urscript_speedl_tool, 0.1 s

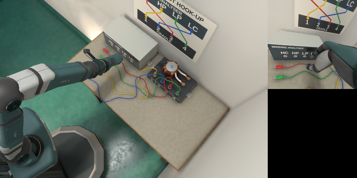R -116 966 523, -10 89 45, 95 -5 31, 13, tips 15 27 124, 15 66 125, 6 44 74. Camera 1087, -1 94 35, 100 2 0

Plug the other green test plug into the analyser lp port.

speedl(in_tool([0.079, -0.091, 0.169, 0.23, -0.21, -0.43]), a=5)
rq_move(221)
set_thumb([0.000, 0.000, 0.000])
set_index([0.000, 0.000, 0.000])
set_middle([0.000, 0.000, 0.000])
